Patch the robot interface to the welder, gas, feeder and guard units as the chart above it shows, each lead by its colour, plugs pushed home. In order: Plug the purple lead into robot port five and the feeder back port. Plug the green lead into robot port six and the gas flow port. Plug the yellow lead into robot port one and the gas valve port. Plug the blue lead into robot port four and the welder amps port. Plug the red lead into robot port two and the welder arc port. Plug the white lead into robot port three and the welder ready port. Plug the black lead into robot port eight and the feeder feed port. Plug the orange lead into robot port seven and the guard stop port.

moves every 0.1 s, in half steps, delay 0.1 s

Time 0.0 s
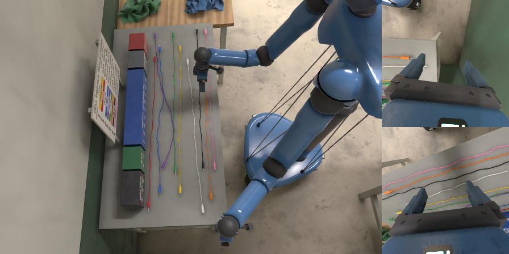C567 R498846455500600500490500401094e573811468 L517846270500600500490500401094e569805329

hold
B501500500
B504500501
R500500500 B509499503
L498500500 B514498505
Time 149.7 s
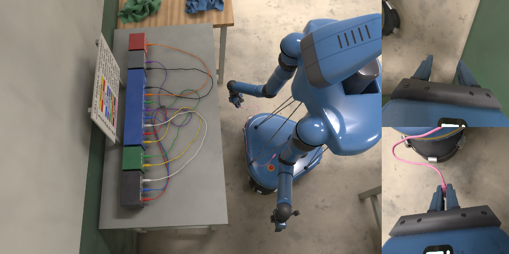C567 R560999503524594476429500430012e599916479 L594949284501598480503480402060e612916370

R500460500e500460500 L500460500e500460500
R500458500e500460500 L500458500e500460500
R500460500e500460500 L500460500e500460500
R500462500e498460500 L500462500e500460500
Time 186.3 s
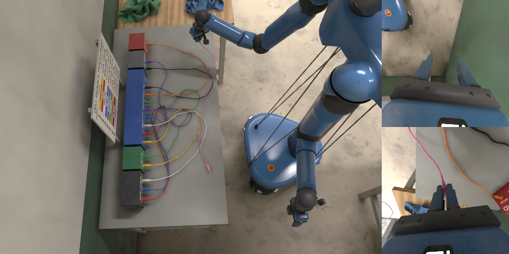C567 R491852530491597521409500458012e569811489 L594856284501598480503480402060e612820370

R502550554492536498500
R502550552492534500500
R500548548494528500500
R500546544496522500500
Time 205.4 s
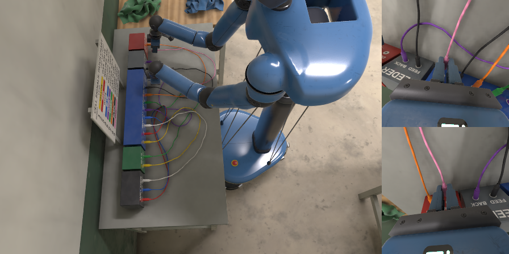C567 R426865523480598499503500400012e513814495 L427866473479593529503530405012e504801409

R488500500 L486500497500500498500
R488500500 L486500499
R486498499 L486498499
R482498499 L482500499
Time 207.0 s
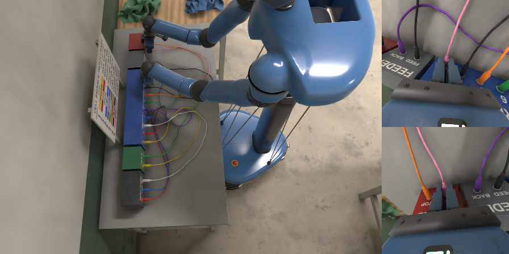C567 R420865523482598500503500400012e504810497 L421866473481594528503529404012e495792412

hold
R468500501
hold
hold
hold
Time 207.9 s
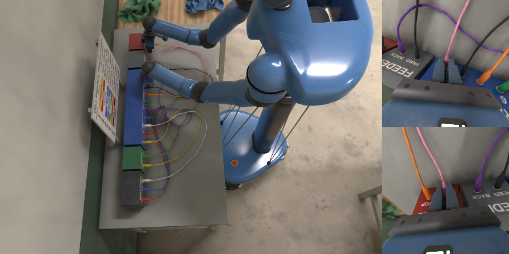C567 R420866523481598500504500400012e506811496 L421866473480594528503530405012e497795411

R504498500 L504500500
hold
hold
R504498498500500500515 L504500500500500500515
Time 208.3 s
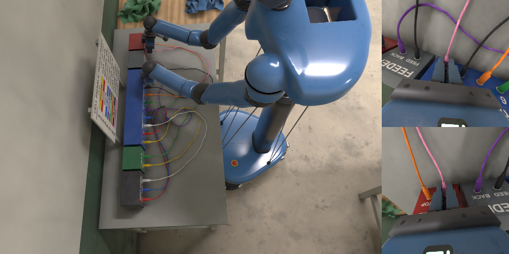C567 R420866523480598500504500400012e507811496 L421866473479593529503530405012e498796411

hold
hold
hold
hold
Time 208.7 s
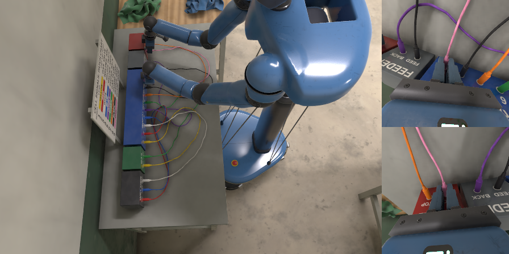C567 R420866523480598500503500400026e508812496 L422866473479594529503530405024e498796411

hold
R502492500500500500518 L502492500500500500518
R506482500 L506480500
R520464505 L522464497498500500500
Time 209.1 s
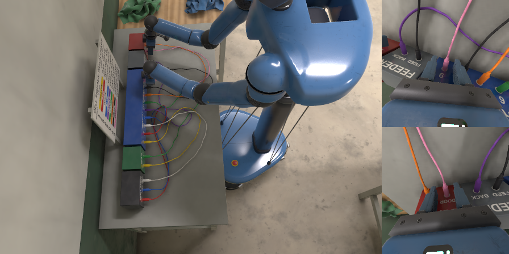C567 R421864523480598500503500400045e508812496 L423864473479593529503530405045e500797410

R542444510 L542446492496500500500
R565436519 L565438482492500500500
R583444529 L585442475488500500500
R589450533 L593448474486500499500
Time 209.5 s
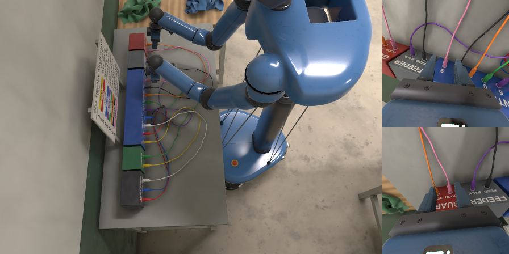C567 R434851527479598500504501400045e517815496 L436851470479595524503525403045e510806406

R587454533 L589454473486500499500
R573462527500500500500 L575462477488500500500
R553474520 L555474482492500500500
R534484513 L533484487494500500500
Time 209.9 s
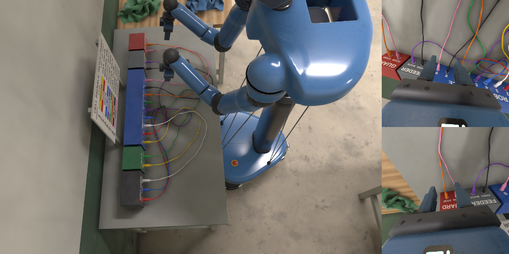C567 R450843533478598500504501400045e525818495 L452843465478596516503517401045e520811403

R516494507 L514492495
R506498504 L506498498
hold
hold
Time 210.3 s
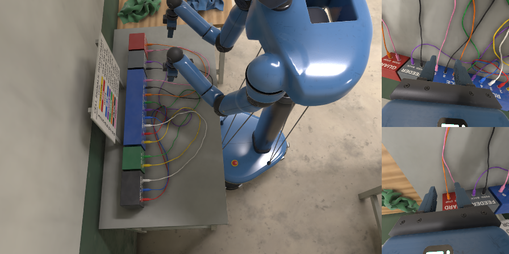C567 R452842534479598500504501400045e526818495 L454842464479597515503516401045e521812403

hold
hold
hold
hold
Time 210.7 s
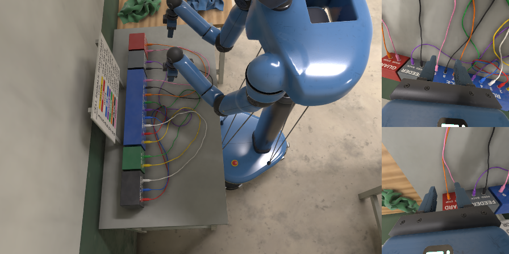C567 R452842534479598500504501400045e526818495 L454842464479597515503516401045e521812403

hold
hold
hold
hold
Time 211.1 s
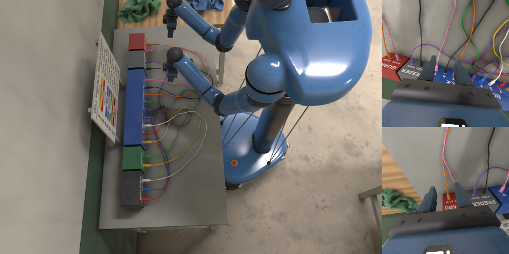C567 R452842534479598500504501400045e526818495 L454842464479597515503516401045e521812403

done
